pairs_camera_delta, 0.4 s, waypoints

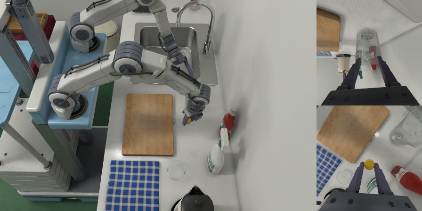R 133 68 1182, -9 44 89, 86 -42 29, 30. L 157 -129 1379, 46 89 0, 85 -44 30, 50. Camera 2110, 1 -56 -83

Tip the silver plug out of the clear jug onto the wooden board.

R: position x=-26 y=+102 z=-43 rotation rx=-1.1 ry=+0.0 rz=+0.0 grip=-30 | L: position x=+1 y=+3 z=+1 rotation rx=+0.4 ry=-0.3 rz=+0.2
